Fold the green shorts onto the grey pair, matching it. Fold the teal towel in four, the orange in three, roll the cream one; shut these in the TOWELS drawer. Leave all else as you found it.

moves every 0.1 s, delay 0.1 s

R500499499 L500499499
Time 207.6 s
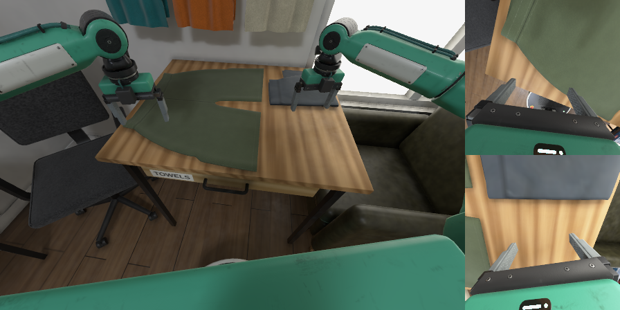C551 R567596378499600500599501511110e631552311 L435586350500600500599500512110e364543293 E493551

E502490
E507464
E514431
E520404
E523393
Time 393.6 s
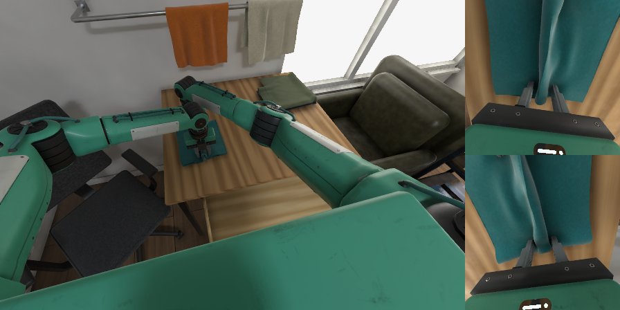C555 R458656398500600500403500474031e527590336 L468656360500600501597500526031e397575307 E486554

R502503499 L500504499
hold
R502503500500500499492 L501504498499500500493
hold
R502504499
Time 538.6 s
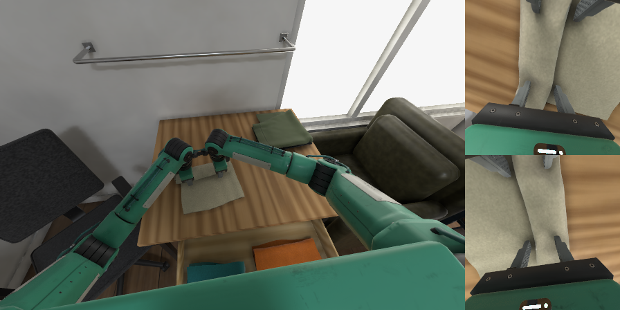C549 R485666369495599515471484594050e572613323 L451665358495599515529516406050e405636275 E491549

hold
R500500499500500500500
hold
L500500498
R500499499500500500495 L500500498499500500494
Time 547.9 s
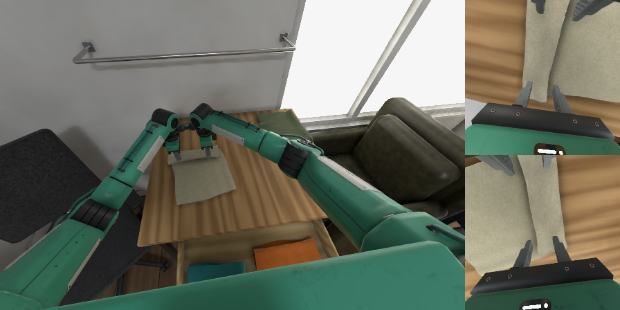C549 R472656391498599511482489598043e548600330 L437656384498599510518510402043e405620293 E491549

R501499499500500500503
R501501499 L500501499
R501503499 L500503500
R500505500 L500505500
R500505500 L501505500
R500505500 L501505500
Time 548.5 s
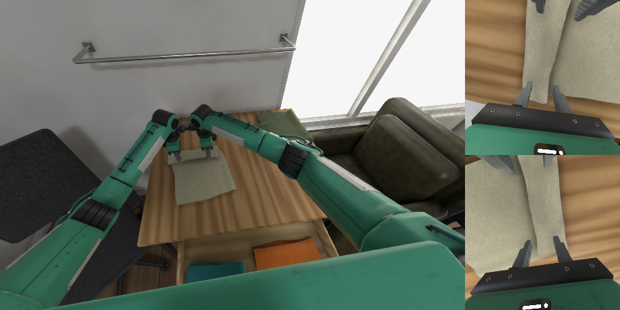C549 R472658391498599511482489598046e547600329 L437658385498599510518510402043e406620293 E491549

R501504500 L501505500500501500503
R501504500 L500505500
R500504500 L500504500500500500500
R500505500 L501504500
R501505500 L501505499
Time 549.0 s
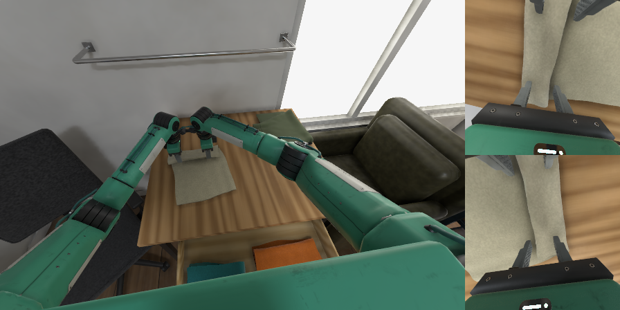C549 R472661391498599510482489598046e546601329 L437661385499599510518510402046e406620293 E491549

R501504500500500501500 L500505499
R500504500 L500504500
R500504500 L501504500
R500504499 L501503500
R501503499 L500502499
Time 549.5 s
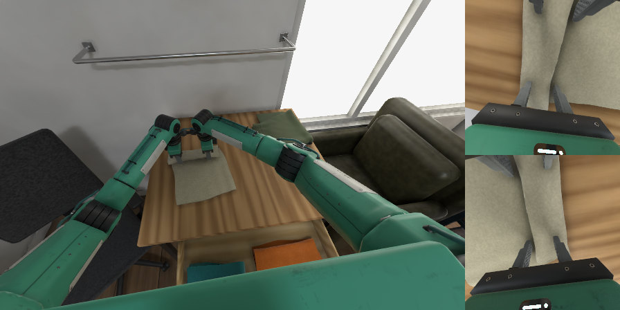C549 R472664392498599510482489598046e546602328 L437664385499600510518510402046e407621293 E491549

R501503499 L500502499
R501503499 L501502499
R500503498 L501502499
R501502498 L501502499
R501501499
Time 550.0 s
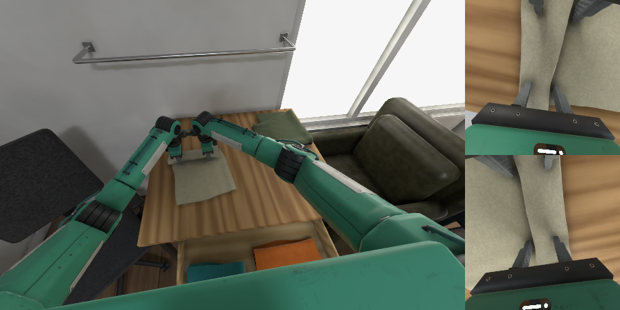C549 R472666392498599511482489598046e545603328 L437666385499599510518510402046e407621293 E491549

R501501499 L500501499
hold
hold
R501500499499500500495 L501500499500500500495
hold
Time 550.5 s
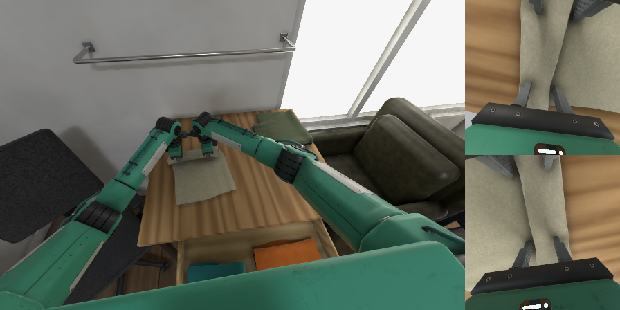C549 R472666392498599511482489598046e545603328 L437666386499599510518510402046e407621293 E491549

hold
hold
R501500499500501500494 L500500499500500500494
hold
hold
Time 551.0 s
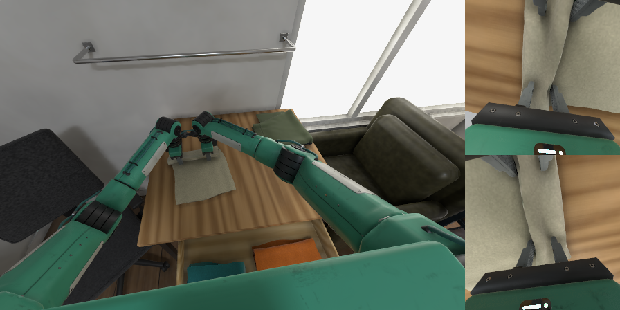C549 R472666392498599510483490598035e545603328 L437666386499599510518510402036e407621293 E491549

R501500499500500500495 L500500499499500500495
hold
hold
R501500498500500500494 L501500499500500500494
hold
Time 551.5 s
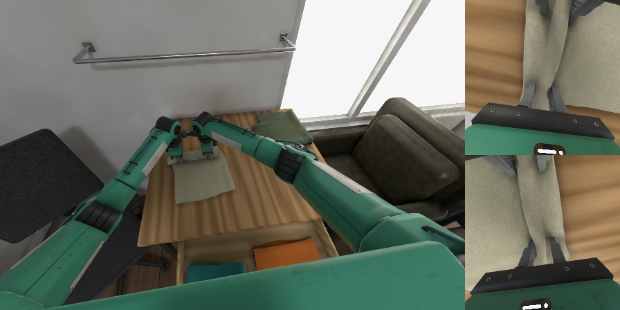C549 R472666392497599511483489598026e545603328 L437666386499600510518510402026e407621293 E491549

hold
R501500499499500500494 L500500499500500500494
hold
L500500499
R501500499500500499494 L500500499500500500494
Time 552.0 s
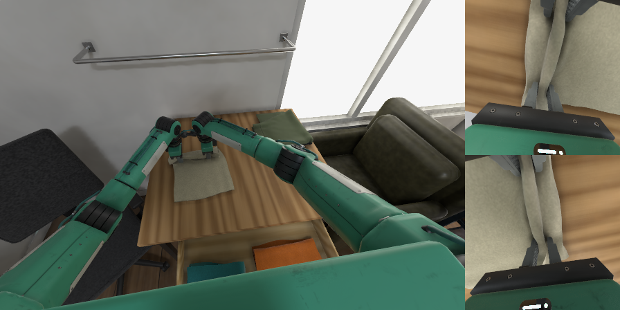C549 R472666392497599510483490598020e545603328 L437666386499599510518510402021e407621293 E491549

hold
hold
R502500498500500500493 L500500498500500501492
hold
L500499499
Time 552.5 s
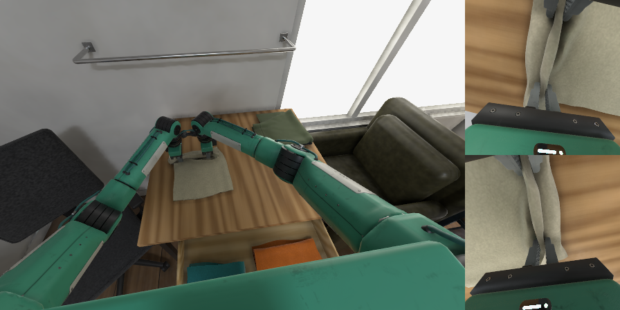C549 R472666392498599511483489598012e545603328 L437666386498599510518510402013e407621293 E491549

R501500499499500500494 L500499499499500500494
R501500499499500500494 L500500499499500500494
R501500499500500500494 L500500499500500500494
R501500499500500500494 L500499499500500500494
R501500499500500500495 L500500499500500500495
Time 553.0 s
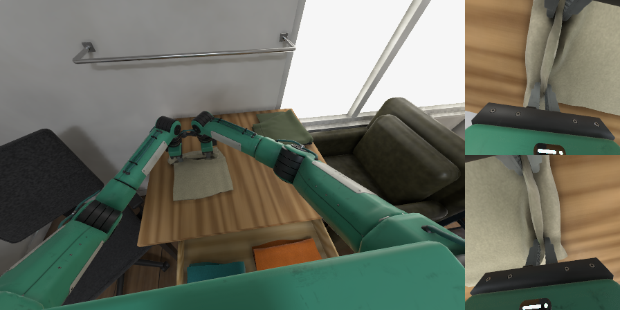C549 R472666392498599510482490598011e545603328 L437666386499600510517510402011e407621293 E491549

hold
hold
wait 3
R502495499501500500500 L500495499501500500500
R502490499 L500490499
R502486499501500500500 L500485499502499501500
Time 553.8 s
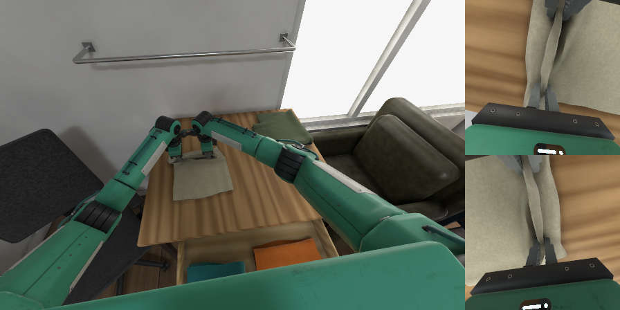C549 R472665392498599511482489598010e545602328 L437665385499599510517511402011e407621293 E491549

R501482499502500500500 L500482499
R501480498 L500480498502500501500
R502479498502500500500 L501479498503500501500
R502479498504500501500 L501480497504500501500
R502478498506500501500 L501478497505500501500
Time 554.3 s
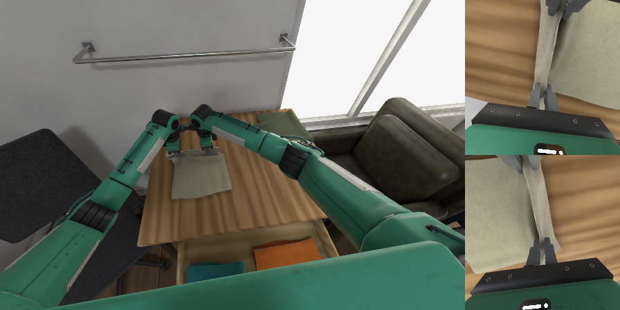C549 R472654391497599515482484597010e550600330 L437654385497599516518516403010e404620292 E491549

R503476497506500501500 L502476496506500501500
R503474496507500501500 L502475495507500501500
R503474495507500502500 L502475495507500502500
R503475495507500502500e513493504 L503474495507500502500
R503477495507500501500 L503476496507499501500
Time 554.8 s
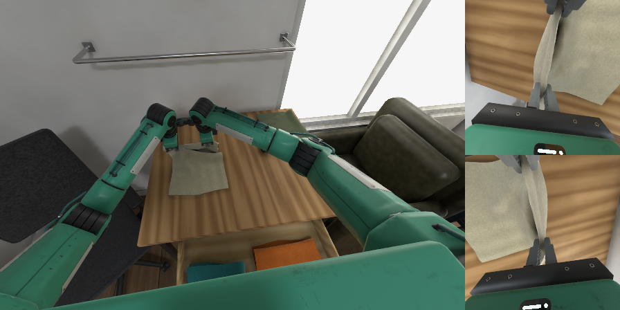C549 R473643390495596526483473595010e556599331 L438643383495596526517527405010e401620291 E491549

R503479496507500501500 L502479496507500501500
R502482497506500501500 L501482496506500501500
R502486497505500501500 L501485497505500501500
R502492498 L501491498
hold
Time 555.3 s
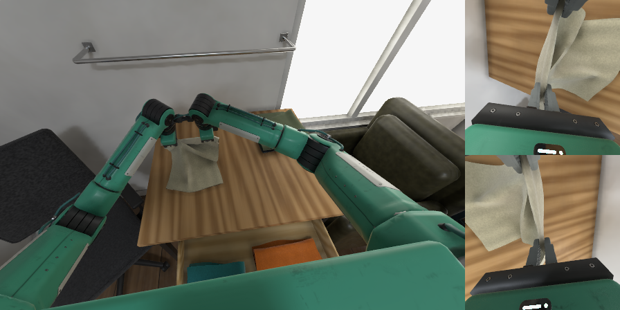C549 R474633388493593537483463591010e562596332 L439633382493593537517537409011e398620290 E491549

hold
hold
hold
hold
hold
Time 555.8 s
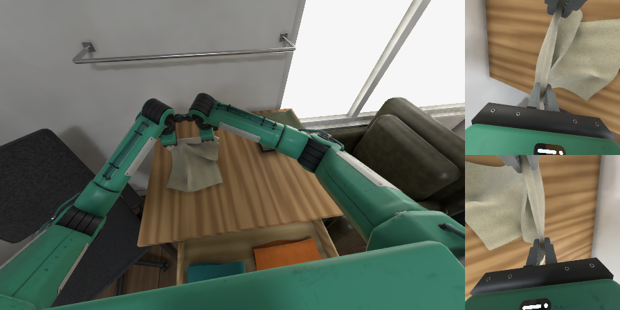C549 R474633388493593537483463591010e562596332 L439633382493593536517537409011e398620290 E491549

hold
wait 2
L501500499501500500500
R500502502502500500500 L500503502502500501500
R499506505504500500500 L499506506503500501500
R499510508504500501500 L499510509504500501500
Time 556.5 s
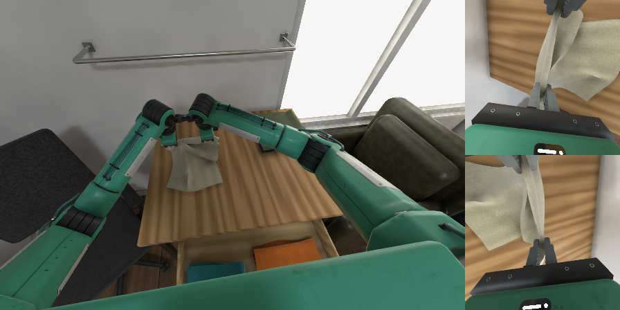C549 R474634389493592538483462591010e562596332 L439634382493592538516538409011e398620289 E491549

R498512511504500501500 L499512510505500501500
R498514512505500501500 L499514512506500501500
R497515512506500501500 L499515513506500501500
R498516513506500501500 L499516513506500501500
R498515513505500501500 L499515513506500501500
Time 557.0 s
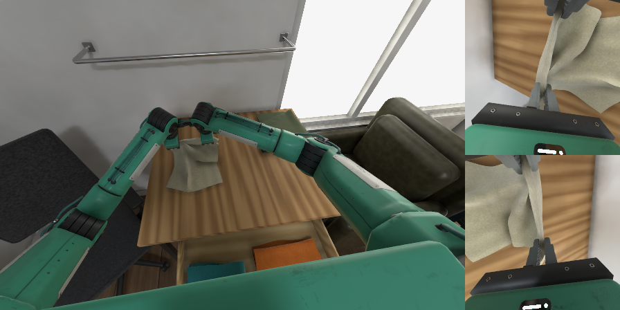C549 R473641395492589545484454587010e561599331 L438641389491589545516546413011e399622288 E491549

R498513513505500501500 L499513513505500501500
R498511512505500501500 L499511512505500500500
R498508511505500501500 L499508511505500500500
R498505510505500501500 L499505510505500501500
R499504509505500501500 L499504510505500501500
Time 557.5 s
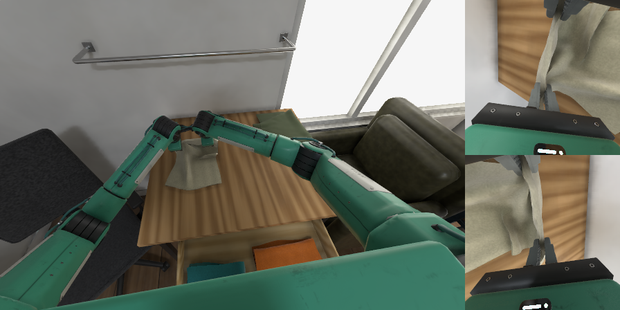C549 R471648402491584553485447583010e558602329 L437648396490584553515554417011e400624287 E491549

R499504509504499501500 L499503510504500501500
R499503509504499501500 L499503509504500501500
R500502509504500501500 L499501509504500501510
R500501507503500501500 L499501507503500501504
R499499506502500501500 L500499506503500500500
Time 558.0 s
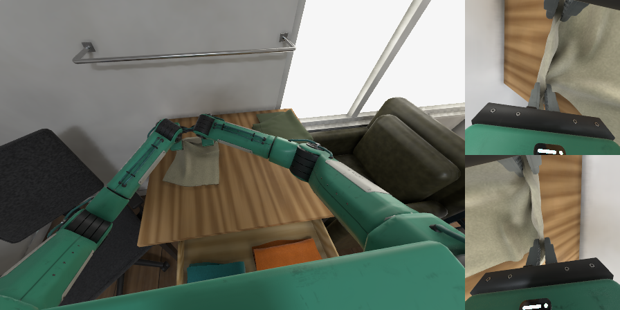C549 R471651408489580559485440578010e557603329 L436651402489580559514560421019e402624288 E491549

R499498506502500500500 L500499506503500500500
R499498506502500500500 L499499506
R500499505502500500500 L500498505502500500500
R500499504502500501500 L500498505502500500500
R500498503502500501500 L500499504502500501500
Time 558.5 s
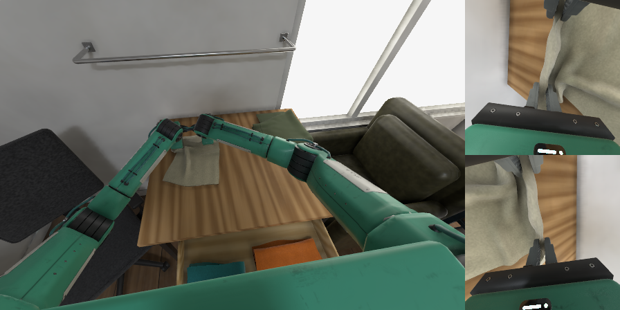C549 R470651411489578562485437577010e555602329 L436651405489578562514563424015e402623288 E491549

R500499503 L500498503
R500499501501500500500 L500498501501500500500
hold
hold
hold
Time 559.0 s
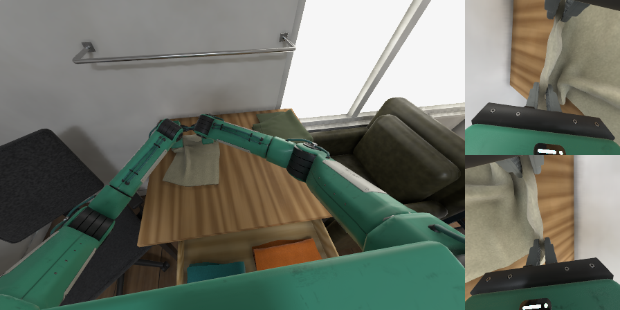C549 R470651413489577563486436575010e555602329 L435651407488576564514565425015e403623289 E491549

hold
L501499499
L501499499500500500493
L501500499
L500500500500500500494
L500500500500500500494
L500499500500500500495
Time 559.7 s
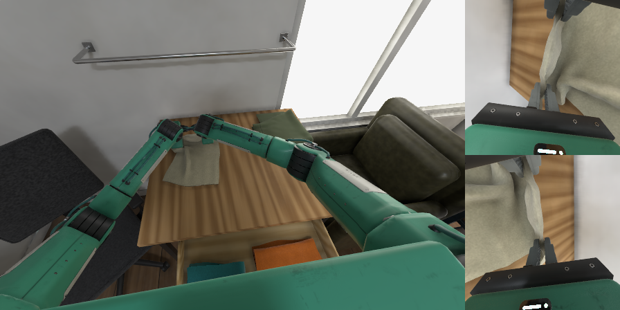C549 R470651413489577563486436575010e555602329 L435651407488576563514565425010e403623289 E491549

L501499499500500500495
L501499499500500500495
hold
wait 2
R502491496 L501491496
R503483492 L503482492
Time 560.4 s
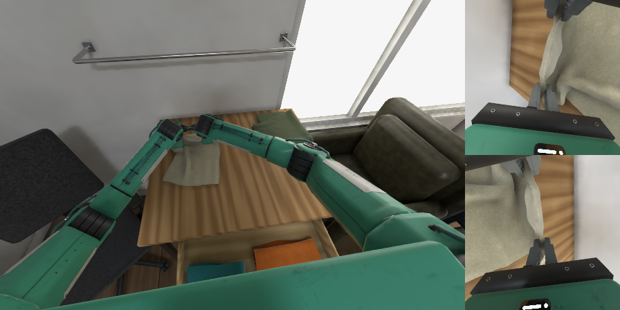C549 R470650412489577563486436575010e556602329 L436650407488577563514564425010e403623289 E491549

R504475489500501500500 L504475489
R505471487 L505471487
R506466486e512488506 L505466485
R506464484e512487506 L505464484500501500500
R507463483500501500500e511488505 L506462483
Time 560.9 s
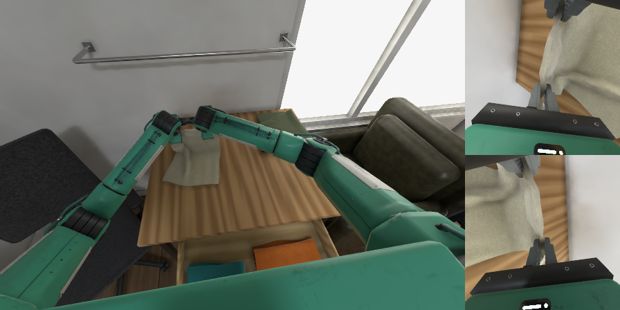C549 R472634406489577563487436575010e562598331 L438635400489576564513565425010e399621289 E491549

R506463482e509488505 L507462482
R507464482 L506463482
R507465482 L506465482
R508467481500501500500 L508467480
R509468478501501500500 L509468478501501501500
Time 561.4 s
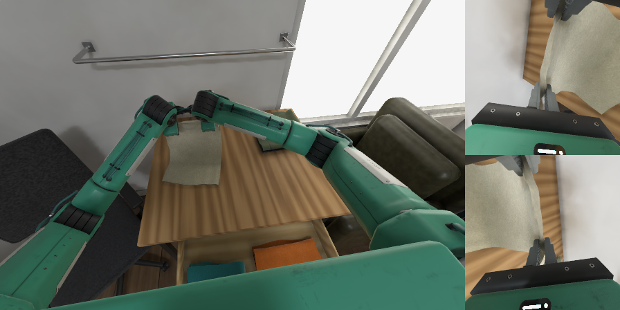C549 R476616396490576564488436575010e568592334 L441616390489576564513565425010e397617291 E491549

R510467476 L509467477
R511467476501500500500 L510466476501500500500
R511467475501501500500 L511467475501500500500
R511467475501501500500 L511468475
R511468474501500500500 L511468475501500500500
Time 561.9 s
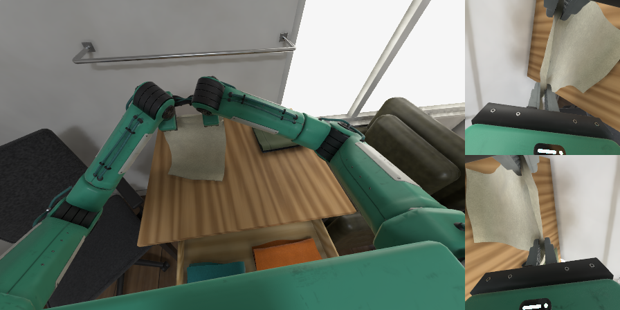C549 R481599383490575565489434574010e573587335 L447599378489575566512566426010e397614294 E491549

R512469473501500500500 L511469473501500500500
R512471472502501500500 L511472473501501500500
R511473473e505487503 L512474473501501500500
R511478473501501500500e509477504 L512477473501500500500e496483510
R511481473e513468505 L511480473501500501500e477465511
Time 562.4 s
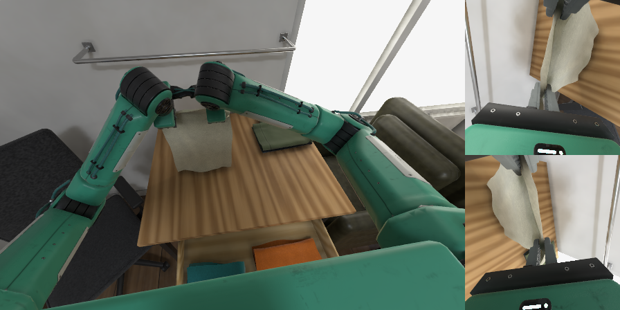C549 R487584369490573568489432572010e577579337 L453584364490573567511568428010e398608299 E491549

R510487470e514466504 L510487471e466456508
R509491469e514467502 L509492469e470456506
R510494467e513467501 L510495466e473458504
R511495465e512466500 L511496464e480456505
R512495463e509465499 L512496463e484456505
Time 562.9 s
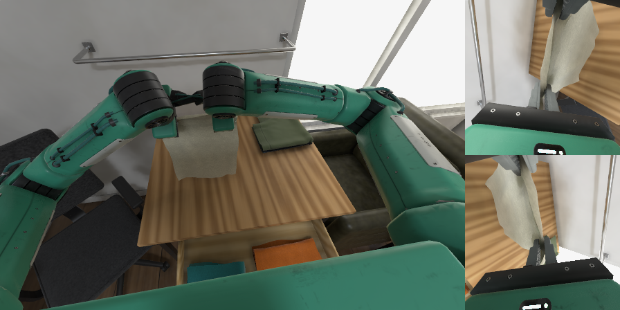C549 R492580353490573568490432572010e584561338 L458580347489572568511569429010e384585303 E491549

R512495463e507464498 L511496463498500499500e489456505
R511496464e505463497 L511496464e492456505
R510496464e503462496 L510497464e498460505
R510496466e502461495 L510497465e502463506
R509497468499499499500e499462493 L510497467498500500500e505465506
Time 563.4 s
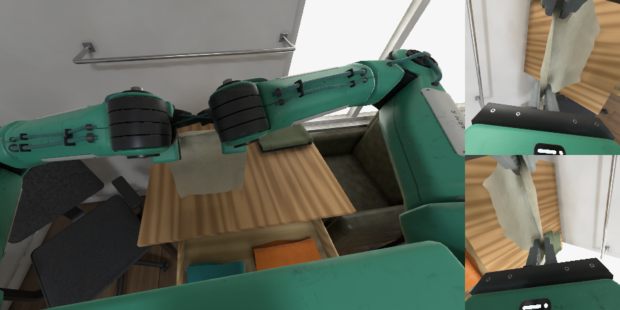C549 R498578334490573568490432572010e586540336 L464578329490573568511568428010e382563307 E491549

R509497471e500465493 L509497471e507468505
R508497474499500500500e498468492 L508497474e508471504
R506497478e497472492 L506498478e506473503
R504498482e498476493 L505498482e505476501
R503498490e500486495 L503498490e502486500
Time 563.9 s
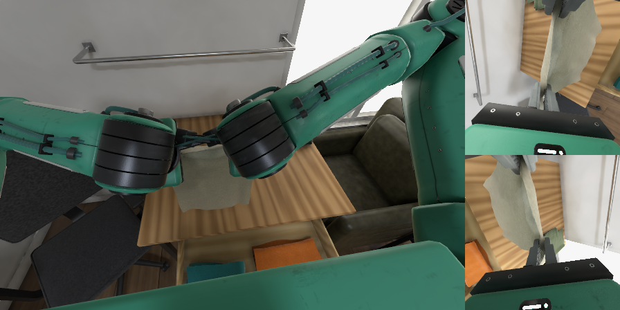C549 R501577322490574567490433573010e584523332 L467577316490574567511567427010e387546309 E491549

Re501495498 L501499496
hold
hold
hold
R500499498
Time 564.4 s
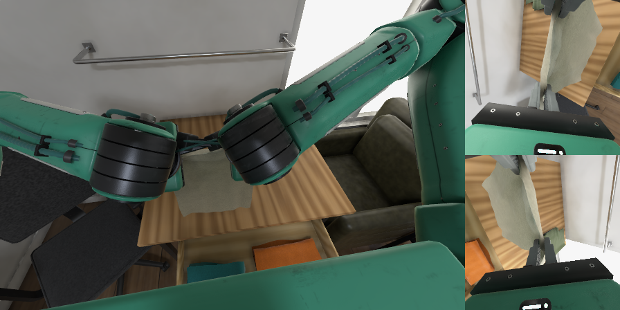C549 R501577321490574566489433573010e584522332 L468577316490574566511567427010e387546309 E491549

hold
R500499498 L500499498
hold
hold
hold
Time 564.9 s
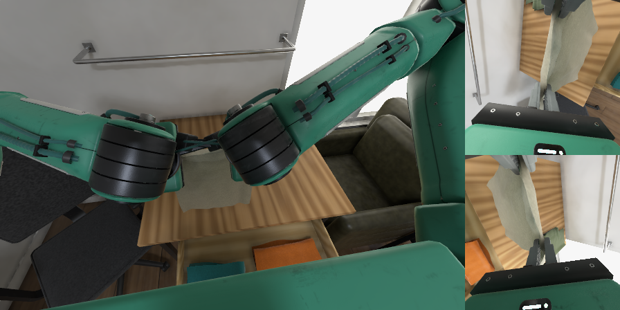C549 R501577321490574566489433573010e584522332 L467577315490574566511567427010e387546309 E491549

hold
L500499499
hold
hold
hold
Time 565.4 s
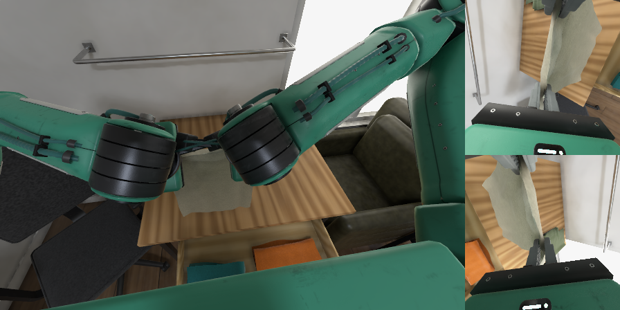C549 R501577321490574566489433573010e584522332 L467577316490574566511567427010e387545309 E491549

hold
hold
hold
hold
hold
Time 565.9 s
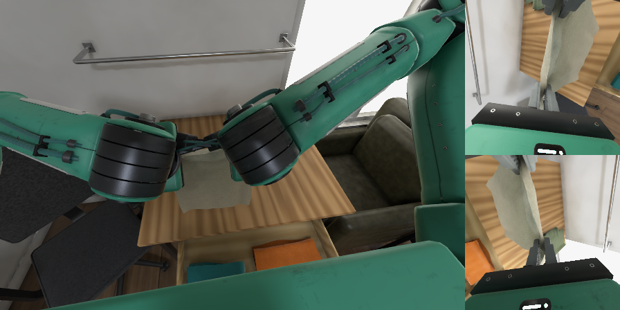C549 R501577321490574566489433573010e584522332 L467577316490574566511567427010e387545309 E491549

hold
hold
hold
hold
hold
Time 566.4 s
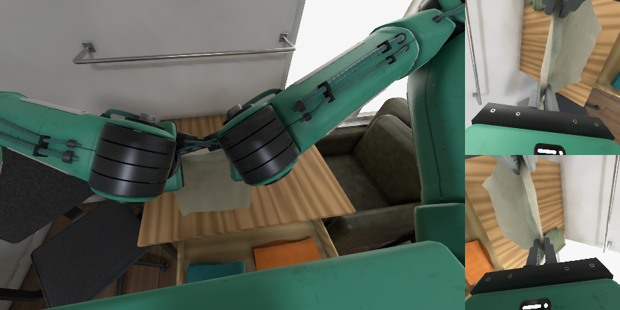C549 R501577321490574566489433573010e584522332 L467577316490574566511567427010e387546309 E491549

hold
hold
hold
hold
hold
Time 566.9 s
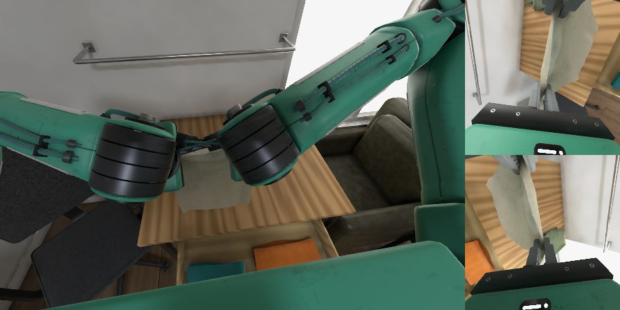C549 R501577321490574566489433573010e584522332 L467577316490574566511567427010e387546309 E491549

hold
hold
hold
hold
hold
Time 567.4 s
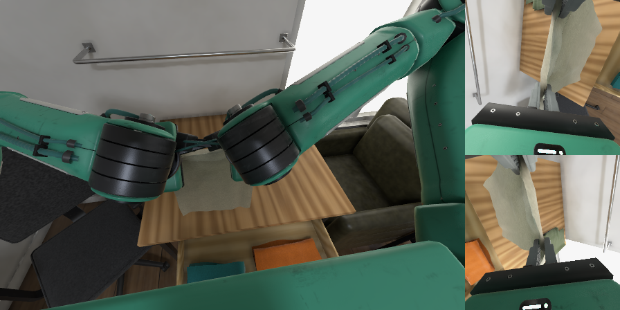C549 R501577321490574566489433573010e584522332 L467577316490574566511567427010e387545309 E491549

hold
hold
hold
hold
hold
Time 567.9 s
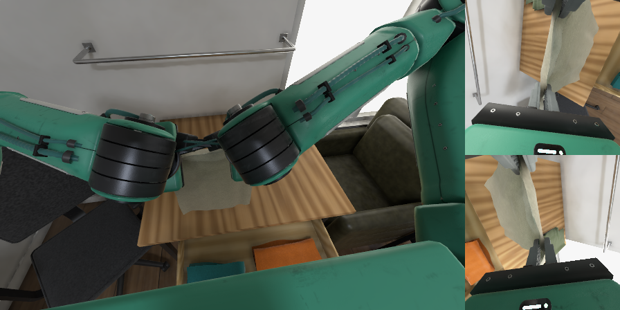C549 R501577321490574566489433573010e584522332 L467577316490574566511567427010e387546309 E491549

hold
hold
hold
hold
hold
